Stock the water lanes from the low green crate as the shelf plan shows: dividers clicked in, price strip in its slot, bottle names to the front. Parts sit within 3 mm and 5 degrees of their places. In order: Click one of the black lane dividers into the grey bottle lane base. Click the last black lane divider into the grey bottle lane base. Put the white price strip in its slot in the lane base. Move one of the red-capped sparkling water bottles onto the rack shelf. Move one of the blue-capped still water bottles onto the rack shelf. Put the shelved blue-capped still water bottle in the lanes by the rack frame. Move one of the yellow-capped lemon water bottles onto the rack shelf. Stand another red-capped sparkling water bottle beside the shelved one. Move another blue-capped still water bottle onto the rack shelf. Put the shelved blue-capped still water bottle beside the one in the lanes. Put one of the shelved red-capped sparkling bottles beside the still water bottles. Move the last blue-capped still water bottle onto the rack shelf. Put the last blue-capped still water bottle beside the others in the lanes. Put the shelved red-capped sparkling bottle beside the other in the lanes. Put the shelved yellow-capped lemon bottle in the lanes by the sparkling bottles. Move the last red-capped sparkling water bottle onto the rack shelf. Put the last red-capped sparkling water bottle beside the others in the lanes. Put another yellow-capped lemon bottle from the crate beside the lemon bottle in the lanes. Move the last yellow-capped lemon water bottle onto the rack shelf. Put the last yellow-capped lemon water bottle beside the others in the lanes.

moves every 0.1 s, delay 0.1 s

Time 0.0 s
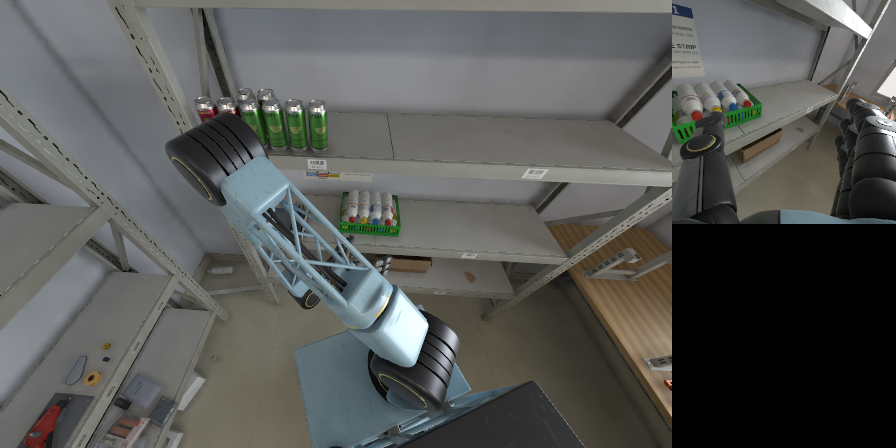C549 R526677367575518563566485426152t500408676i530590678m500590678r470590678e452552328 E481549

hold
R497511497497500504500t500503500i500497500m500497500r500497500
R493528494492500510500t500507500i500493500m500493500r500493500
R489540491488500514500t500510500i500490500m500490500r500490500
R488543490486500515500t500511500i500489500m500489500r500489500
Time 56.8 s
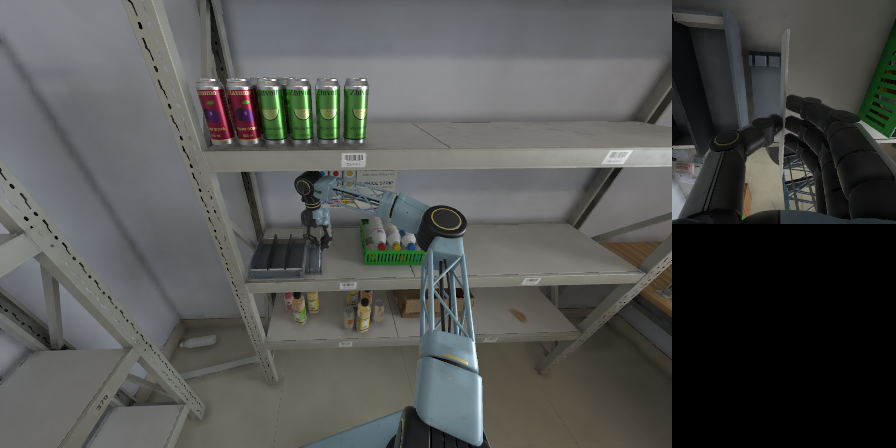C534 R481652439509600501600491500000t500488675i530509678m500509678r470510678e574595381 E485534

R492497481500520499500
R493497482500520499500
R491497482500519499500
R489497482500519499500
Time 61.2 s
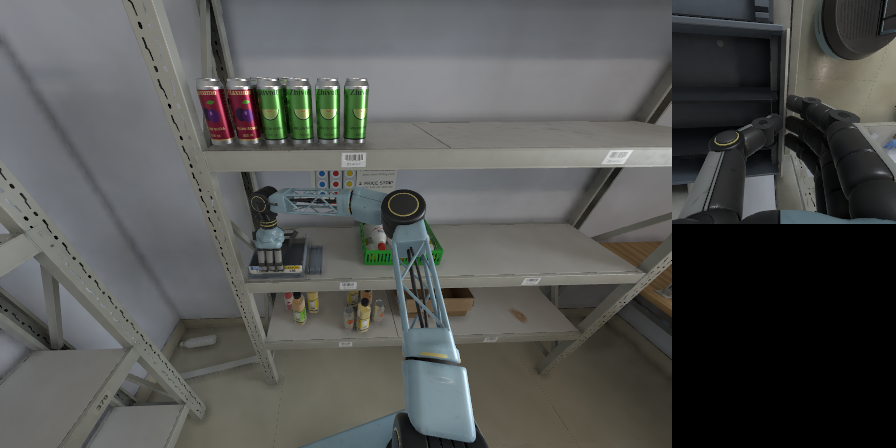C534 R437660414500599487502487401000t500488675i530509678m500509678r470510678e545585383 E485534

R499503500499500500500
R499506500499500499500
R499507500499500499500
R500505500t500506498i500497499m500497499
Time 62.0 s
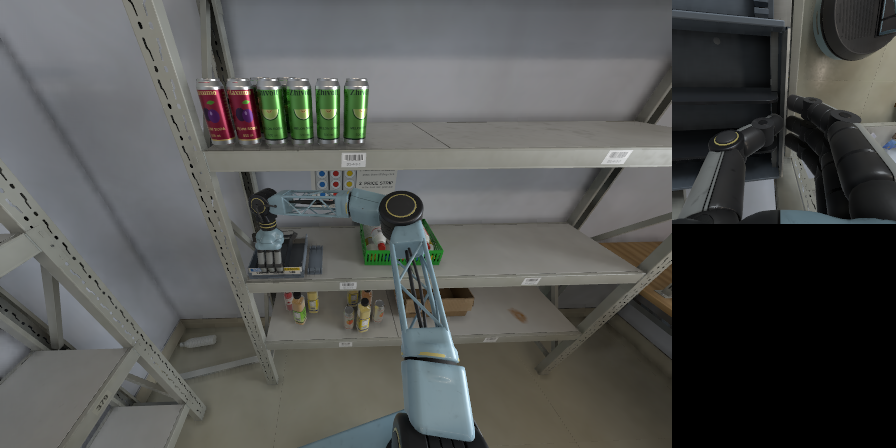C534 R437662414500599486502486401000t500487675i530510678m500511678r470511678e544586383 E485534

Rm500501500r500501500
Rt500495501i500503500m500503500r500503500
Rt500493501i500504500m500504500r500504500
Rt500492501
hold
R500500501t500493501
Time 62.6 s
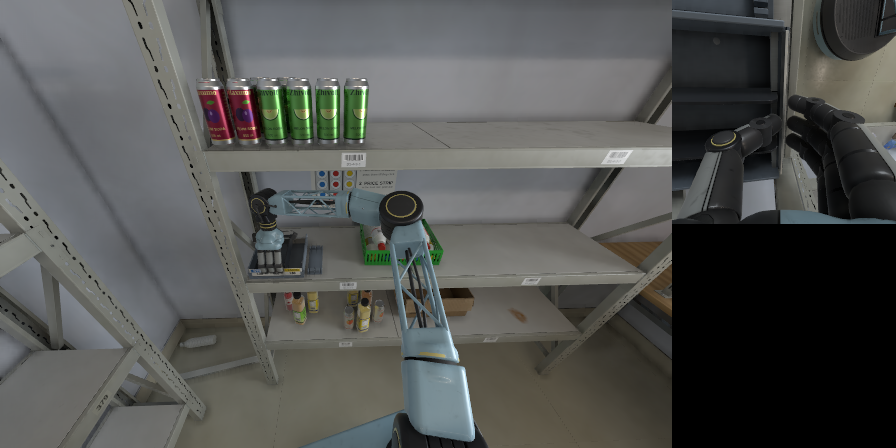C534 R437662414500599486502486401007t500484675i530514678m500515678r470515678e544586383 E485534

R501490501500500501500
R503479501502500503500t500500501i500502500m500501500r500501500
R510476504506501508500t500502500
R516481506509501513500t500503500e548491491
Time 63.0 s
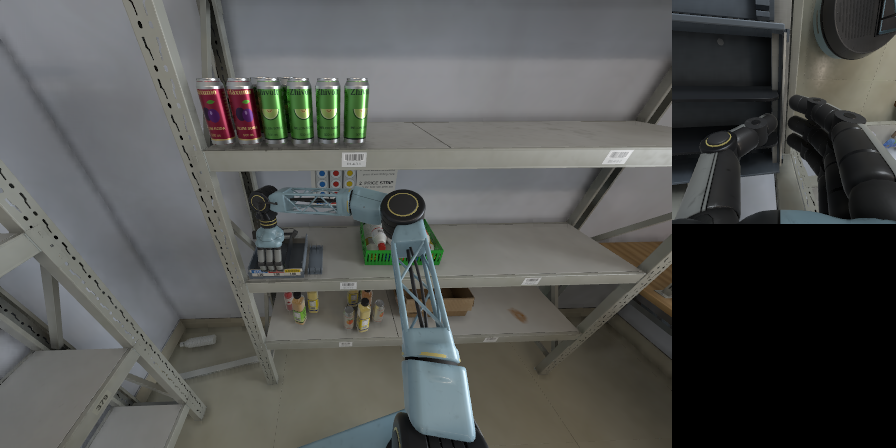C534 R437659414499599487502487401014t500478676i530515678m500515678r470516678e546584382 E485534

R520485508510501516500
R517486507509501516500
R510491504506501511500
hold
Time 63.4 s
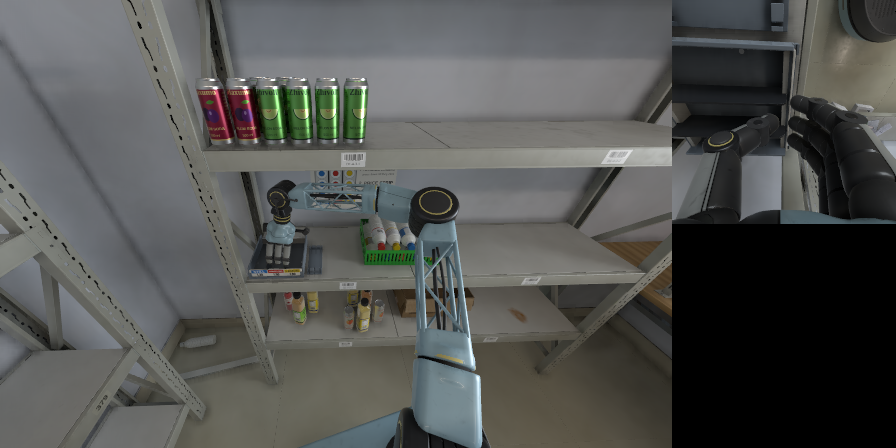C534 R443652418480598500502501400012t500481676i530517678m500516678r470516678e566581378 E485534

R501500501
hold
hold
hold
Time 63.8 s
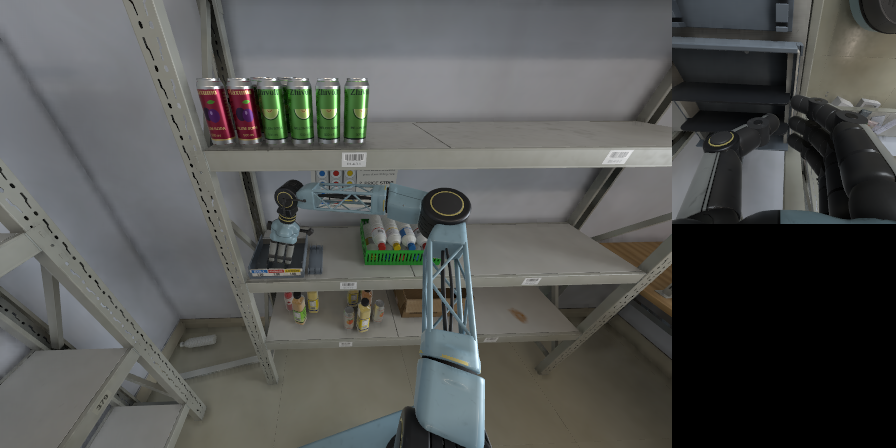C534 R444651418476597503501503400011t500481675i530517678m500516678r470516678e570581377 E485534

Rt500496502i500506502m500504502r500506502
Rt500479507i500530506m500522506r500530506
Rt500457508i500560503m500548506r500560503
Rt500437501i500584488m500563500r500585488
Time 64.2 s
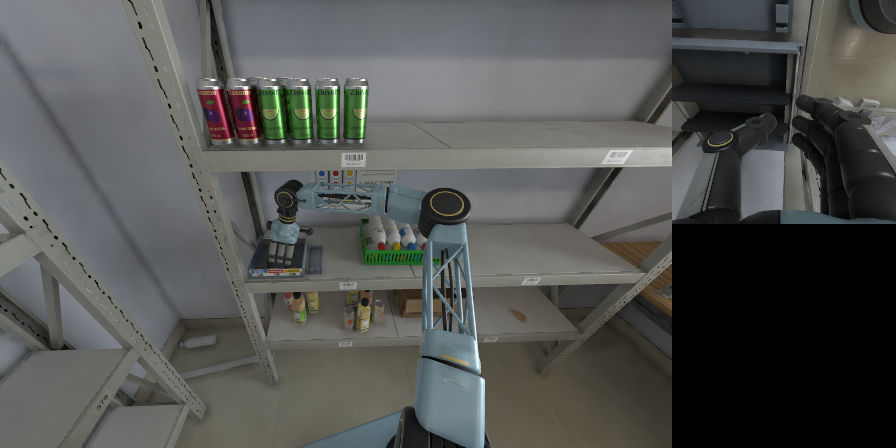C534 R444651418476597502501503400031t500472679i530532683m500527682r470531683e570581377 E485534

Rt500442494i500572481m500555494r500572481
Rt500461492i500552475r500552476
Rt500480494i500526483
Rt500491497i500514489r500514489
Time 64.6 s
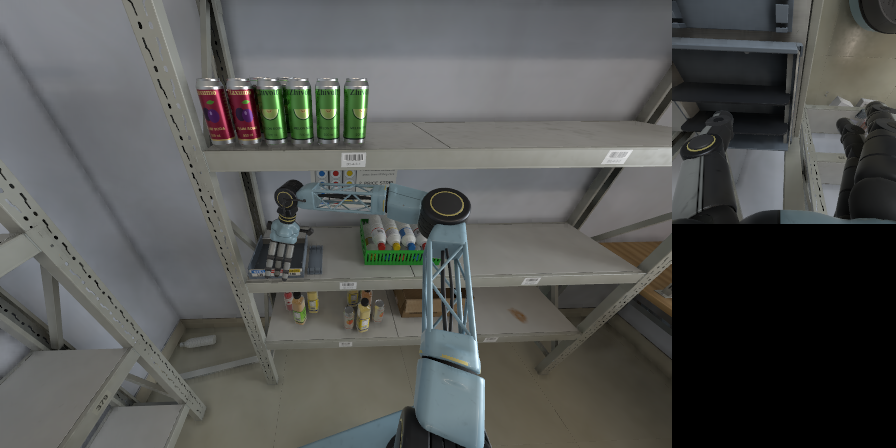C534 R444651418476597502501503400151t500413678i530614665m500588679r470615665e570581377 E485534

Rr500507494
R503499501503497499500t500501499m500497500
R509497503509492498500t500506500m500493500
R513494505513489497500t500509500i500501499m500490500
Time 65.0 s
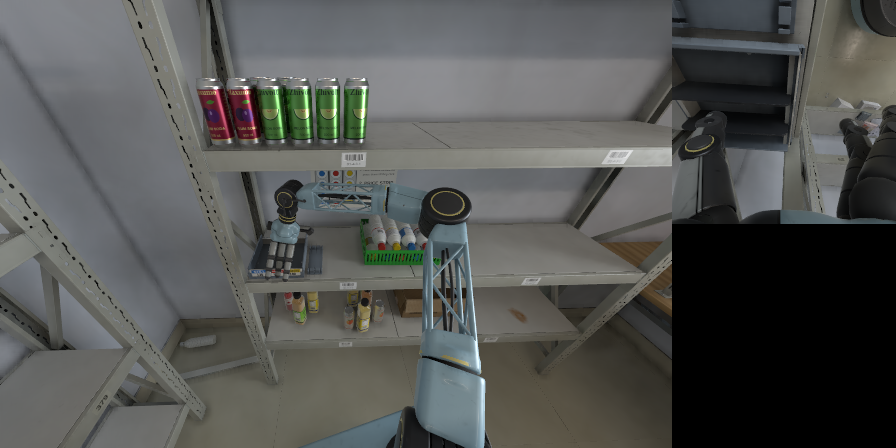C534 R445650418476597504504506400152t500409676i530624657m500588678r470624657e570580377 E485534

R515493505514488497500t500511500m500489500
R514494505514487496500t500510499m500489499
R513495505514487496500t500509499m500489499
R512495505515487497500t500507500m500490500
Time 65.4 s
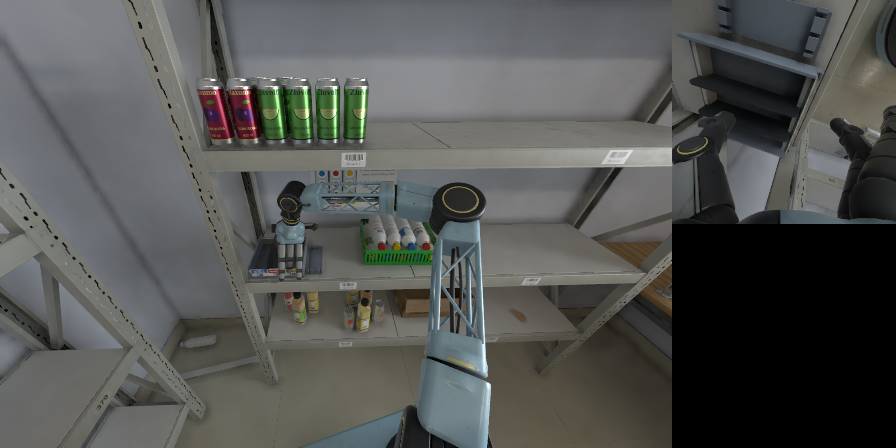C534 R451648421479596520523525406129t500421676i530625657m500574678r470625657e575575373 E485534

R512495505515487497500t500506500m500490500e515492490
R513496504514488497500t500506500m500489501
R511496504514488497500t500507499m500488500
R511496504514487496500t500508499m500488500
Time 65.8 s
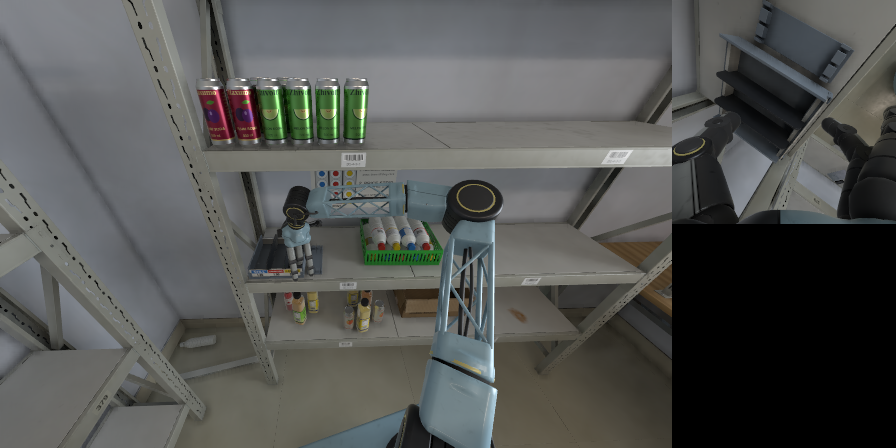C534 R456646423478591535540541418110t500429676i530625657m500562678r470625657e581572368 E485534

R511496504515487496500t500509500m500489500
R511497504514487497500t500509500m500489500
R511496504514488497500t500509500m500489500
R510496504514488497500t500509500m500488500
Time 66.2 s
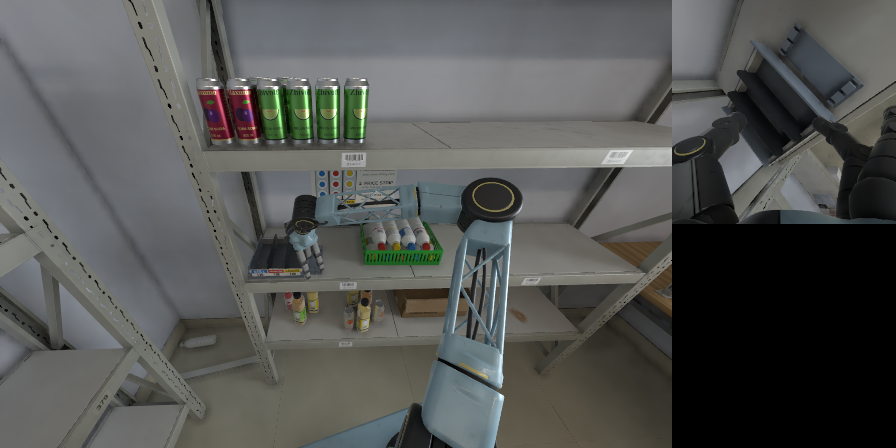C534 R460645425476584548555553435090t500436676i530625657m500550678r470625657e587568363 E485534

R510497504515487497500t500510500m500488500e519500490
R510497503515487497500t500510500m500488500e521503490
R511497504514487497500t500510500m500495500
R510497503514487497500t500510500m500495500
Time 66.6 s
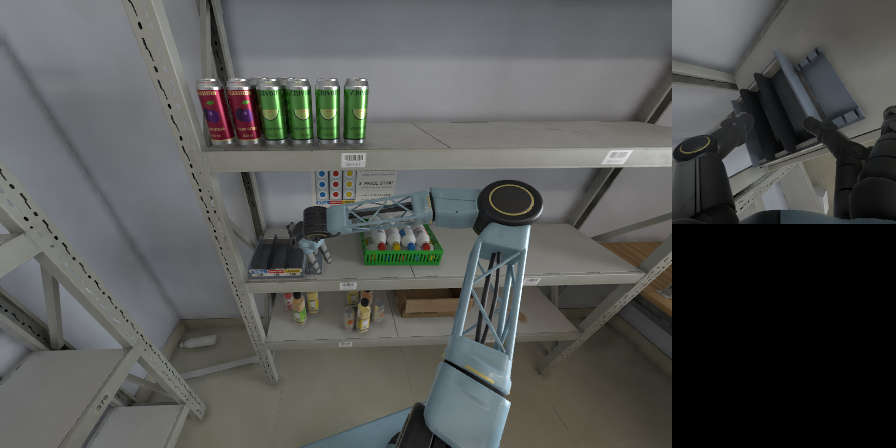C534 R464643427469573561569561461064t500448676i530625657m500535678r470625657e594567359 E485534

R510497504514487497500t500511500m500497500
R511497504514487497500t500512500
R510497504515487497500t500512500m500498500
R510498504515487498500t500501499i500499501m500496499r500499501
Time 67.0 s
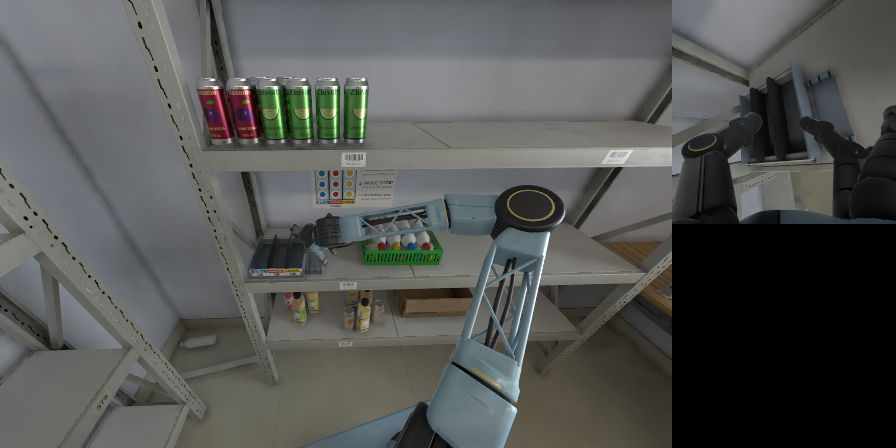C534 R468641429460562567577562488049t500460676i530625657m500531678r470625657e603569354 E485534

R510498504514487498500t500503499i500496504m500491498r500496504
R511497505514488497500t500502500i500500501m500499500r500501500
R511497505515488497500t500501500m500500501r500501499
R511497505515487497500t500505499i500499501m500497499r500499500e527525492
